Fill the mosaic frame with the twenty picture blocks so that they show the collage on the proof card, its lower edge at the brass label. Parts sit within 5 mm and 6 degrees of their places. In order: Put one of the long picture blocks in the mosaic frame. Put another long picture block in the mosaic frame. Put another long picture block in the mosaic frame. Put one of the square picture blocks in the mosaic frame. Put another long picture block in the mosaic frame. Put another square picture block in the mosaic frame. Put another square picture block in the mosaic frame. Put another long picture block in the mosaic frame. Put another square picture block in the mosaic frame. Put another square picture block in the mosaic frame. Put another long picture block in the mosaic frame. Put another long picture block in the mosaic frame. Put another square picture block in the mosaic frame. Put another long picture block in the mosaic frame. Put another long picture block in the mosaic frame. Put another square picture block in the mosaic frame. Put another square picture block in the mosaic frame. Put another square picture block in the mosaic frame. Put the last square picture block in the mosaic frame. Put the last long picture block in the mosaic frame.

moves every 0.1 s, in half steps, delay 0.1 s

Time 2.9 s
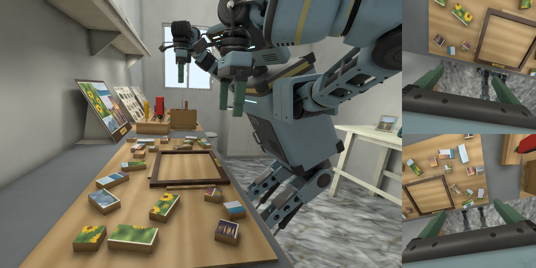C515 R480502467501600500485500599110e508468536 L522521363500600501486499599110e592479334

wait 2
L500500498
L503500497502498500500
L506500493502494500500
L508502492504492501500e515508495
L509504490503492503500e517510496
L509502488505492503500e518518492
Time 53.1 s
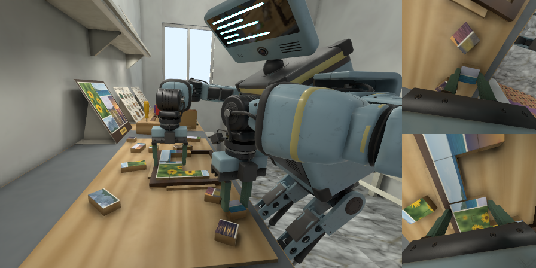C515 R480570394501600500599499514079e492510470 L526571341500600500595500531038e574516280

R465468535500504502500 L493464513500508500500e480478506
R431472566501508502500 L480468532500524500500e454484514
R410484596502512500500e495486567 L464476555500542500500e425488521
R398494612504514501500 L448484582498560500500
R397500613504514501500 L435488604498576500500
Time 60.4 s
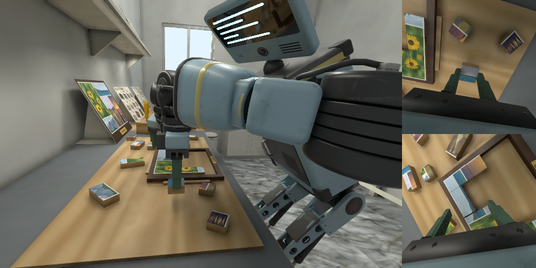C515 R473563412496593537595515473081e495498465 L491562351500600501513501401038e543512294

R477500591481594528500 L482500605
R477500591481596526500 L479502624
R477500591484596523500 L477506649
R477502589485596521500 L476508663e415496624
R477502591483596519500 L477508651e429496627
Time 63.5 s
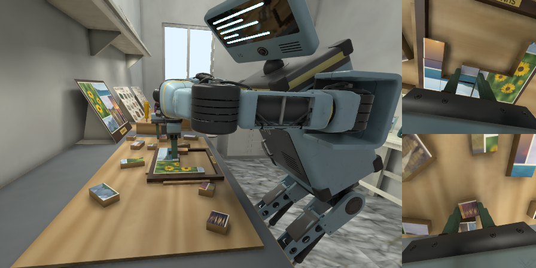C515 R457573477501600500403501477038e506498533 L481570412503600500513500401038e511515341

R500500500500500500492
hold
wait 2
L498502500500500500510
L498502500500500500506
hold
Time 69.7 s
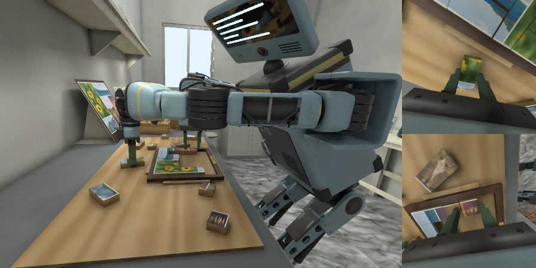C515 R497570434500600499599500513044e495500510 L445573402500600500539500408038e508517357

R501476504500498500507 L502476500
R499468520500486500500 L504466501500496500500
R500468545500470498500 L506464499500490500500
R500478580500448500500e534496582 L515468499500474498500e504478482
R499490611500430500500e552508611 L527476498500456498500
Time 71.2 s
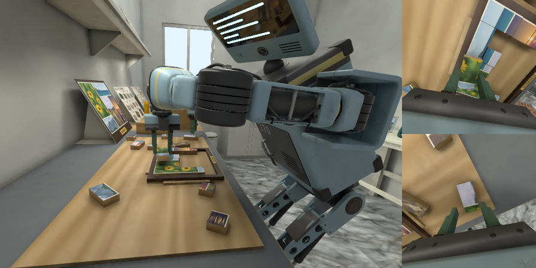C515 R496565491501600499516501599051e533509559 L474562399500600500593500538038e513510333

L557504493500408500500e514496468
L557504493500410500500e513496472
L557504495500410498500e512494476
L557506493500410498500
L549506493500422500500
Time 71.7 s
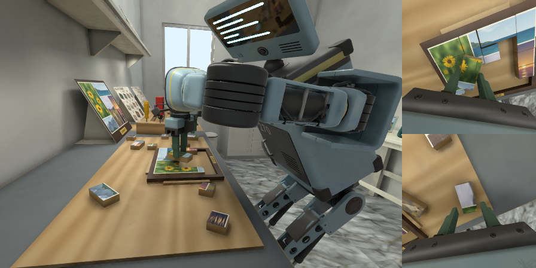C515 R496566492501600499514501599051e534509560 L490564397501600500534500594038e517508325

L540504497500438500500
L527504498500456500500
L517504498500470500500
L509502498500484500500
L504502499500492498500
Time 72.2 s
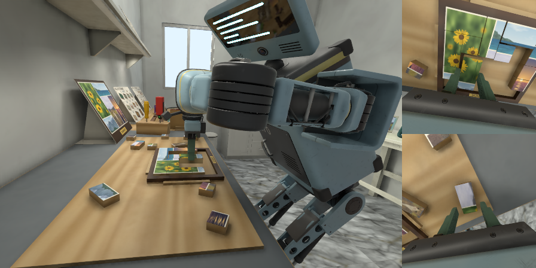C515 R496566492501600499514501599051e534509560 L498565396500600500489500599038e518509322

L502500500
hold
hold
L500500500500500502500
hold
hold
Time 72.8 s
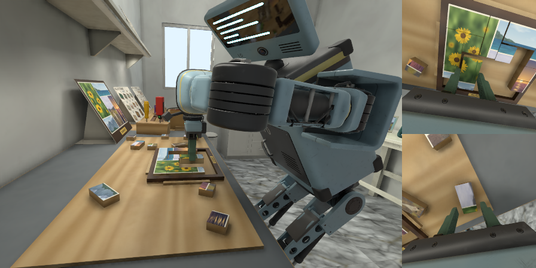C515 R496566492501600499514501599051e534509560 L498565396500600500487500599038e519509321

L500504498
L501510494
L501516494
L500518498
L500520500e500502498
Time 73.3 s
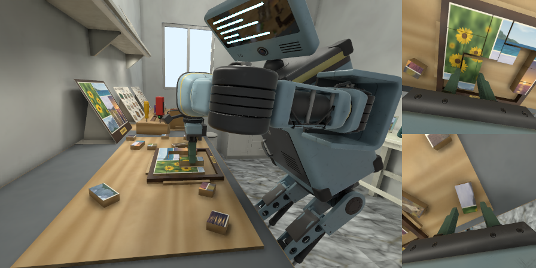C515 R496566492501600499514501599051e534509560 L498567395500600500487500599038e519510321

L500518500
L497510497
L494506492
L496502493
hold
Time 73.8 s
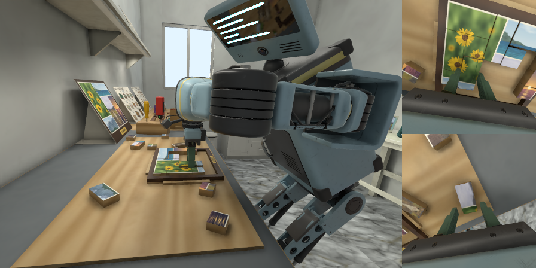C515 R496566492501600499514501599051e534509560 L498570394501600500487500599038e519511320

hold
L498502500500500500510
L498502500500500500506
hold
hold
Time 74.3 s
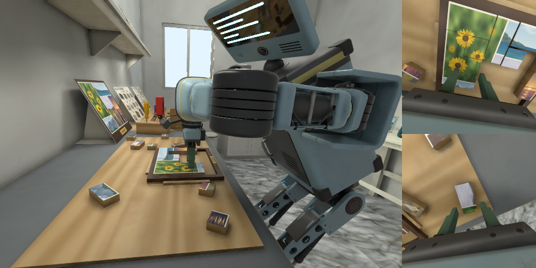C515 R496566492501600499514501599051e534509560 L498570394501600500487500599044e519511320

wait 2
L500490500
L499478498500498500540
L483468486500492500540
R500500498 L460466470500482500539
L428476446500470500500
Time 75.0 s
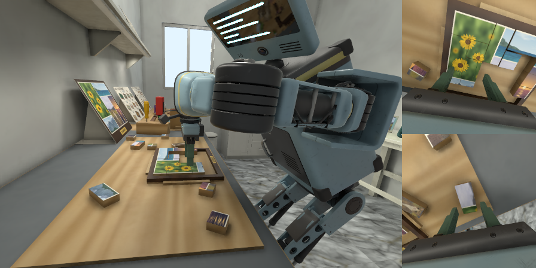C515 R496566492501600499514501599051e534509560 L495565392501600500483501599074e520509319

L402488426500458500500
L392496417500452500500e510498486
L391500415500452500500e503496497
L390504417500452502500
L394508420500454502500
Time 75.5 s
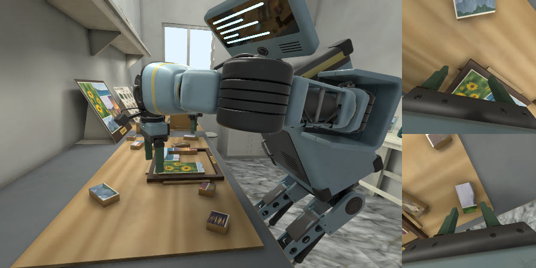C515 R496566492501600499514501599051e533509559 L468563372501600500446501584092e522508316

L408510429500460502500
L427510444500468502500
L448510461500478502500
L467508476500486502500
L482504488500492502500
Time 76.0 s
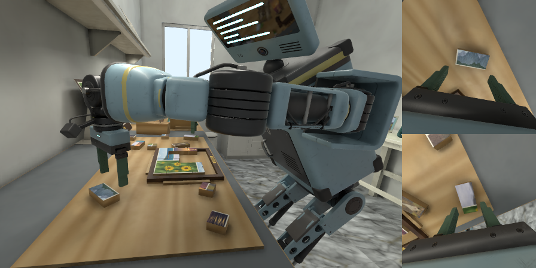C515 R496566492501600499514501599051e533509559 L448565357501600501423500564092e518511322

L491502496
L496502499
L498502500498500500500
L500500500
hold
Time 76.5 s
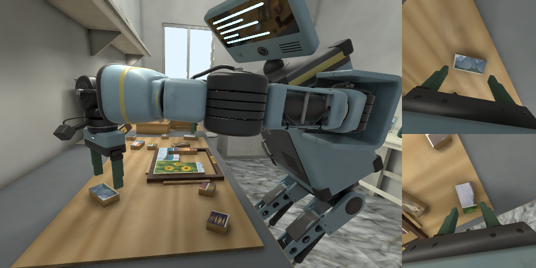C515 R496566492501600499514501599051e533509559 L446566355501600500422501562092e517512324

hold
hold
R489510502
R481522502500498500500
R481530502
R487528501
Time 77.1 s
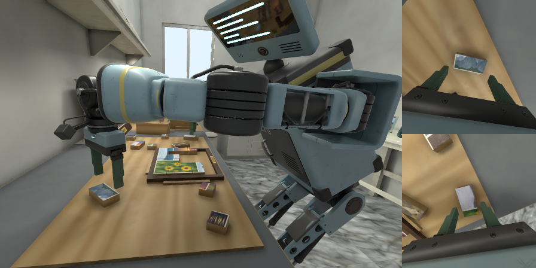C515 R494568492501600499514500599051e532510559 L447566355500600500422501562092e517511324

R494520501
R498512500
R500506500
hold
hold
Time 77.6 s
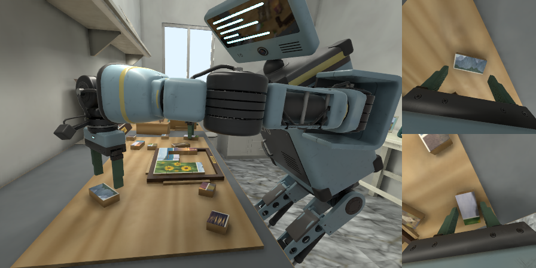C515 R492573492501600499513501599051e531511558 L447566355500600500422501562092e517511324

R500500500498500500482
hold
hold
hold
R500500500502500500492
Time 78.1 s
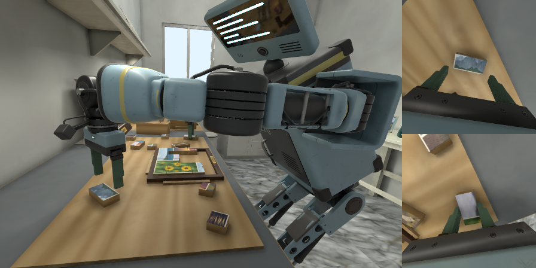C515 R492573492501600498513501599038e532511559 L447566355501600500422501562092e517511324

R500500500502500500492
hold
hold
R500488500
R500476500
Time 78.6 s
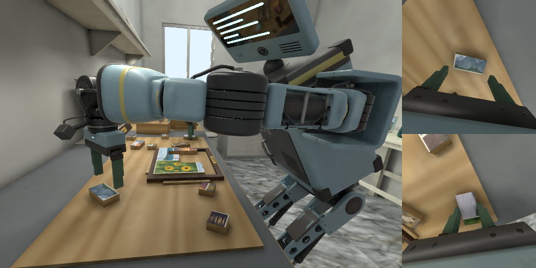C515 R492573492501600499513501599038e531511558 L446566355501600500422501562092e517511324

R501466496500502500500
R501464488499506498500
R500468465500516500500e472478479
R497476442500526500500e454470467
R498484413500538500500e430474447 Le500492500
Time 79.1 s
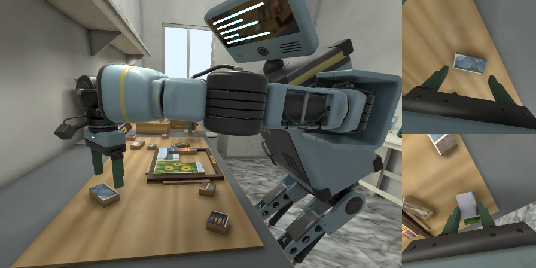C515 R492564487501600499522501598040e529508557 L447566356500600500422501562092e517511324

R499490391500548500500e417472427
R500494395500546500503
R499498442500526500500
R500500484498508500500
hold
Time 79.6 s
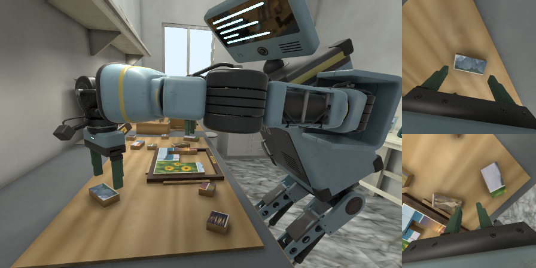C515 R492562466501600500551500586033e512502541 L446566355501600500422501562092e517510324

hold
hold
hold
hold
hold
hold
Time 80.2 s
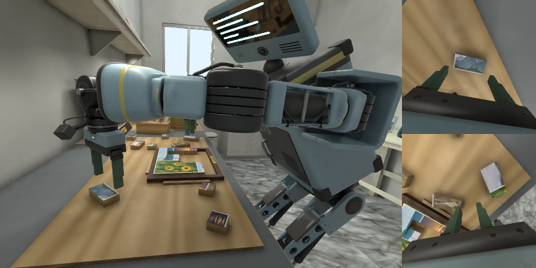C515 R492562466501600499551500586033e512502541 L447566355501600500422501562092e517510324

hold
R503498513500496500518
R507498530500488500500
R512502552500480500500
R515506567500474500500
R515512567500474500500
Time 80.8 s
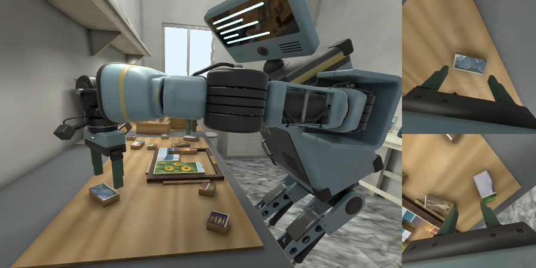C515 R494563474501600499542501591051e517503546 L446566355501600500422501562092e517510324

R514514555502478500500
R508512537502486500500
R505508524500492500500
R503506513500496500500
hold
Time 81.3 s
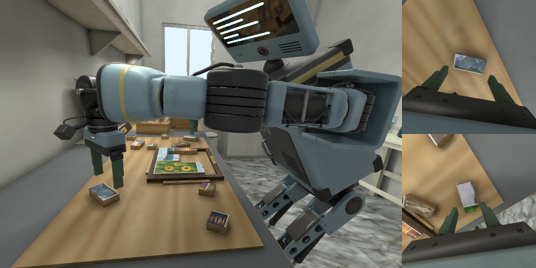C515 R497565486501600499528501596051e528508556 L446566355501600500422501562092e517510324

R500502502
hold
R500500500
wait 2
R491512502500498500500
R483524504
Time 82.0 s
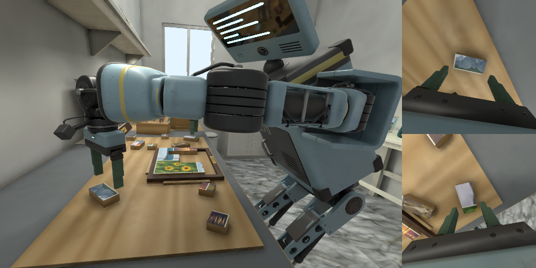C515 R496566486501600499527501596051e529508556 L447566355501600500422501562092e517510324

R482528506
R487528503e494502499
R493520503
R498512500
R502508500
